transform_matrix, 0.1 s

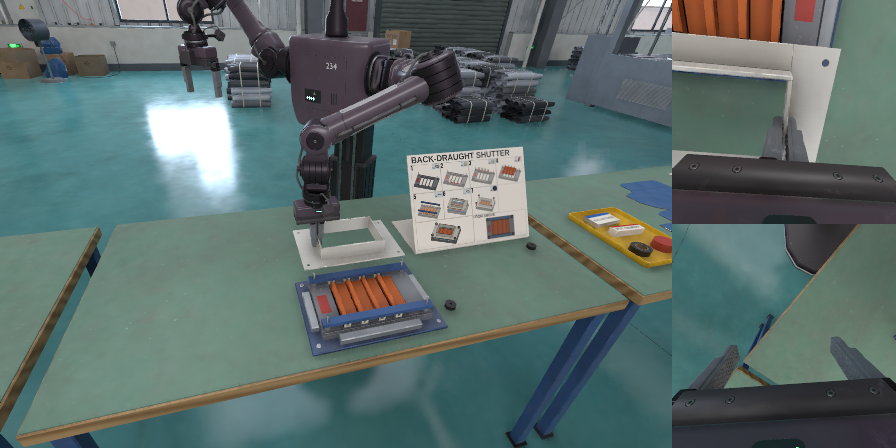R 344 -294 1213, 0 0 -100, 0 100 0, 110. L 470 192 911, 0 0 -100, 71 -70 0, 4. Base. Camera 1105 598 1449, -74 -41 -54, -50 87 3
right matrix: -1.000 0.000 -0.002 0.344 0.000 1.000 0.000 -0.294 0.002 0.000 -1.000 1.213; gripper: 0.110
left matrix: 0.702 0.712 0.001 0.470 0.712 -0.702 0.000 0.192 0.001 0.000 -1.000 0.911; gripper: 0.004
base: 0.000 0.000 0.000

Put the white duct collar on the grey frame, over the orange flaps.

right matrix: -1.000 0.000 -0.002 0.344 0.000 1.000 0.001 -0.294 0.002 0.001 -1.000 1.212
left matrix: 0.700 0.714 -0.002 0.503 0.714 -0.700 0.007 0.230 0.004 -0.006 -1.000 0.916; gripper: 0.000
